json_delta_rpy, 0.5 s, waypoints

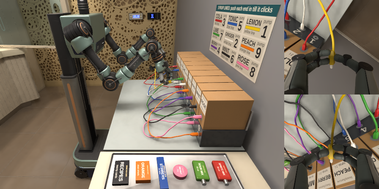R 573 -249 180, 43 -5 -90, 47 87 18, 8, tips 0 -14 130, 12 11 131, -12 11 130. L 571 251 181, 43 -4 -90, -46 85 -25, 7, tips 0 13 130, 12 -11 132, -12 -12 131. Base. Camera 453 -1156 592, -4 88 -47, 100 3 -3

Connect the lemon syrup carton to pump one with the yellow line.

{"right": {"position": {"x": 0.0, "y": 1.9, "z": 0.5}, "rotation": {"roll": -0.1, "pitch": 0.0, "yaw": 0.0}, "grip": 0.00, "thumb": {"thumb_x": 0.0, "thumb_y": 19.1, "thumb_z": -15.0}, "index": {"index_x": 0.0, "index_y": -15.6, "index_z": -10.5}, "middle": {"middle_x": 0.0, "middle_y": -15.6, "middle_z": -9.5}}, "left": {"position": {"x": 0.0, "y": 1.9, "z": -0.4}, "grip": 0.00, "thumb": {"thumb_x": 0.0, "thumb_y": -20.0, "thumb_z": -15.0}, "index": {"index_x": 0.0, "index_y": 17.9, "index_z": -12.0}, "middle": {"middle_x": 0.0, "middle_y": 17.9, "middle_z": -11.0}}, "base": {"forward": 0.1, "left": 114.5, "turn_left": 0.1}}
